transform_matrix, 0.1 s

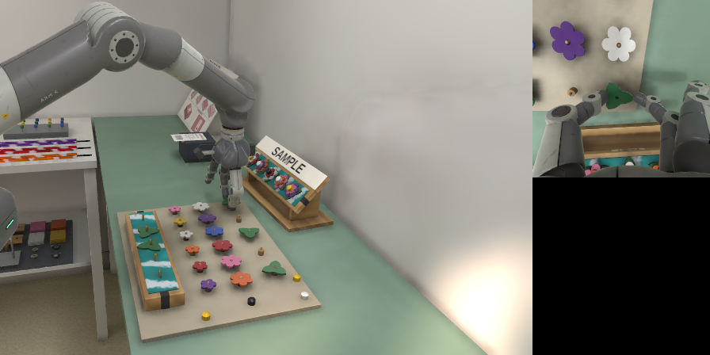R 597 448 42, -1 4 -100, -24 97 4, 41, tips 0 -34 176, 30 113 167, 0 30 178, -30 118 162. Base. Camera 512 -727 585, 14 92 -38, 99 -13 7
matrix: -0.971 -0.238 -0.008 0.597 -0.238 0.971 0.036 0.448 -0.001 0.037 -0.999 0.042; gripper: 0.041; thumb: 0.000 -0.034 0.176; index: 0.030 0.113 0.167; middle: 0.000 0.030 0.178; ring: -0.030 0.118 0.162
base: 0.000 0.000 0.000

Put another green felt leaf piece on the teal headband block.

matrix: -0.979 -0.204 -0.006 0.583 -0.204 0.978 0.036 0.439 -0.001 0.036 -0.999 0.064; gripper: 0.026; thumb: 0.000 -0.026 0.174; index: 0.030 0.109 0.170; middle: 0.000 0.019 0.175; ring: -0.030 0.110 0.168
